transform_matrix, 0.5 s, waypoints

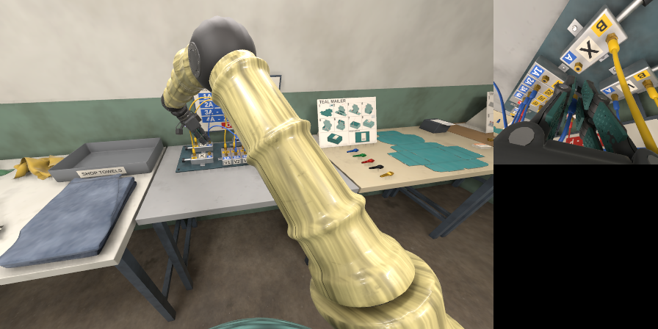R 940 -64 137, 15 -45 -88, 95 32 0, 13. Base. Head -18 34. Camera 134 -29 511, 78 -26 -57, -32 -95 0
matrix: -0.284 0.947 0.148 0.940 0.836 0.320 -0.447 -0.064 -0.470 -0.003 -0.882 0.137; gripper: 0.013
base: 0.000 0.000 0.000
head: -0.321 0.601

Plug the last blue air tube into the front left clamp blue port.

matrix: -0.281 0.947 0.154 0.934 0.834 0.320 -0.449 -0.057 -0.475 0.003 -0.880 0.096; gripper: 0.000
